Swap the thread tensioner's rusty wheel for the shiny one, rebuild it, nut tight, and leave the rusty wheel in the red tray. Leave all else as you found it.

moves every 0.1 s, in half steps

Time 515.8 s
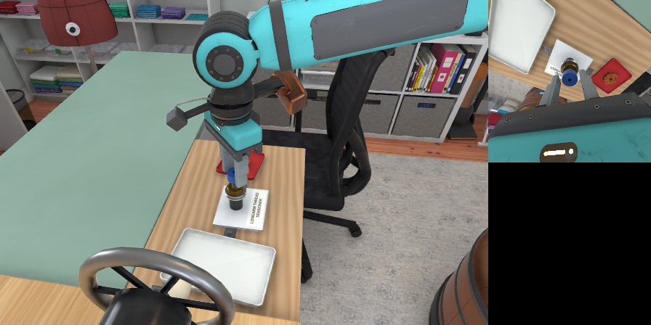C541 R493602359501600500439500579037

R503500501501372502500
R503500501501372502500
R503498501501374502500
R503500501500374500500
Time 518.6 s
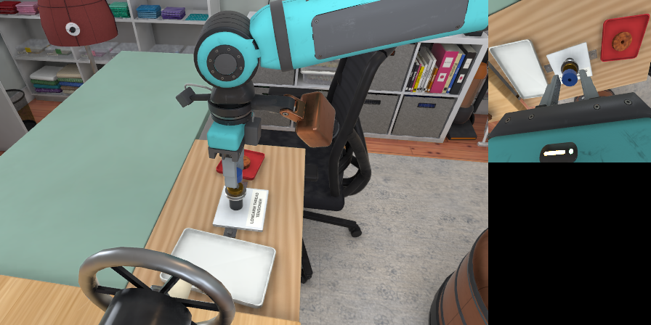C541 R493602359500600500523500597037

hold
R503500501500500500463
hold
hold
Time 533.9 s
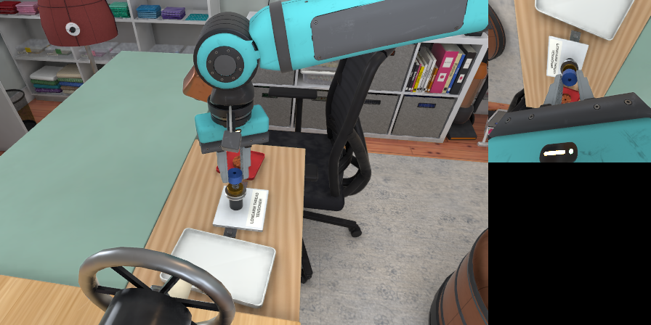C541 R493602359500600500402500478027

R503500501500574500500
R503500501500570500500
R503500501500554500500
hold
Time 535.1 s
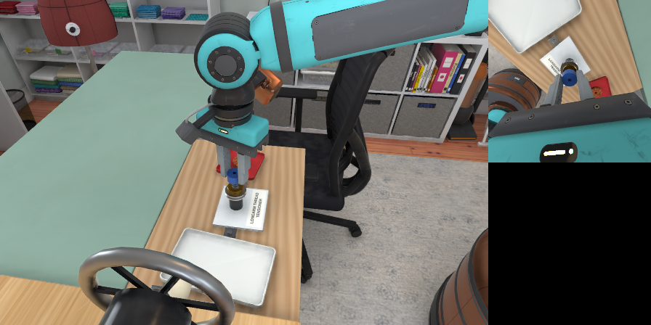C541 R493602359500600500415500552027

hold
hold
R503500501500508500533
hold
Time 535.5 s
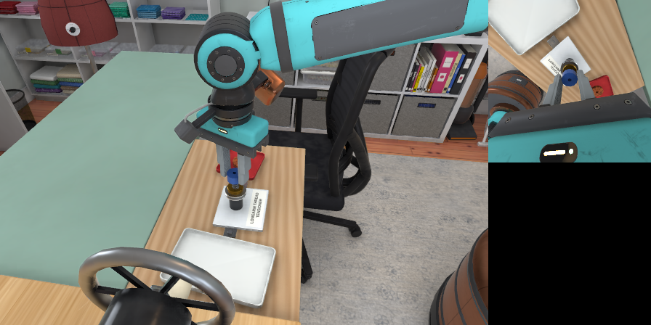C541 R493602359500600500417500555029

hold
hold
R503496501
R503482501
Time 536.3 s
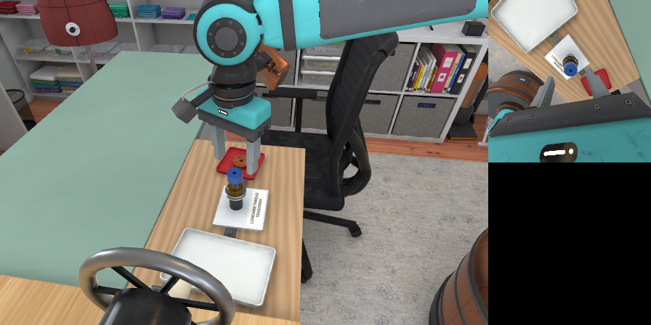C541 R494594359500600500419500558060

R559430500
R555454500
R538474501
R520490500
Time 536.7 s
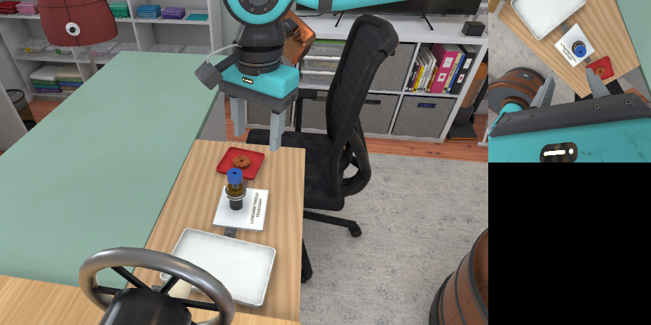C541 R503581359500600500419500558060

hold
hold
hold
hold
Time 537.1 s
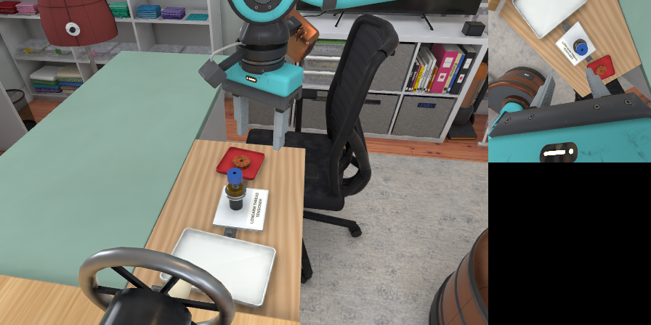C541 R505581359500600500419500558060

hold
hold
hold
hold
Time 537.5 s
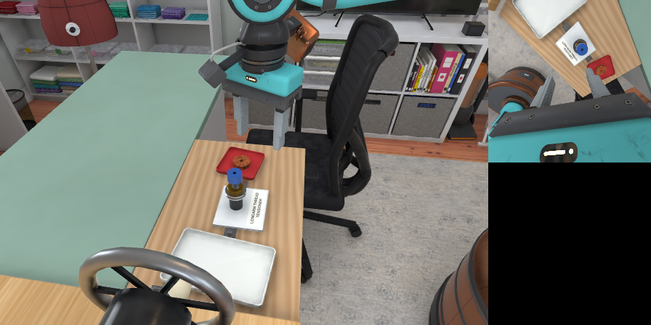C541 R505581359500600500418500558060

hold
hold
hold
hold
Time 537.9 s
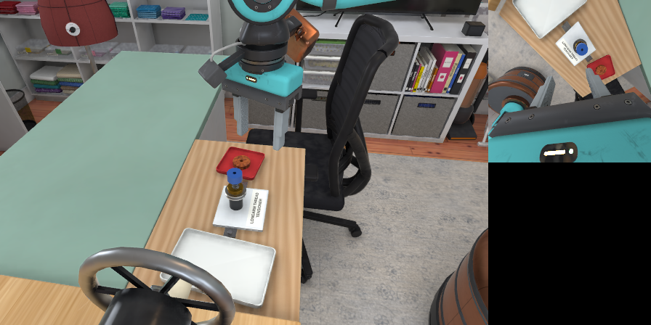C541 R505581359500600500418500558060

done
